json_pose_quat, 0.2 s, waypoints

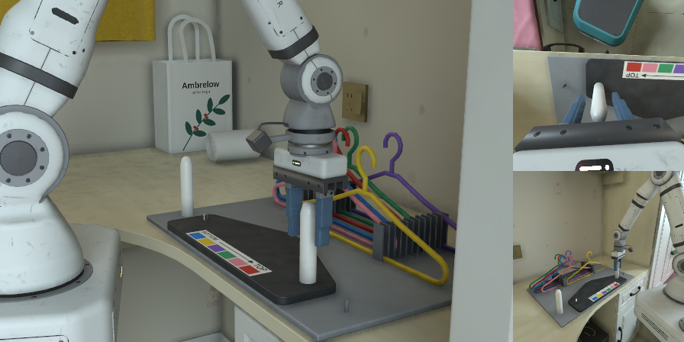R 443 102 100, 0 0 -100, -47 88 0, 50. Base. Camera 225 -839 413, 14 96 -22, 99 -15 0
{"arm": {"position": [0.443, 0.102, 0.100], "rotation": [0.003, 0.243, -0.970, 0.001], "gripper": 0.050}, "base": [0.000, 0.000, 0.000]}

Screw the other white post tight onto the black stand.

{"arm": {"position": [0.443, 0.103, 0.104], "rotation": [0.003, 0.257, -0.966, 0.001]}}
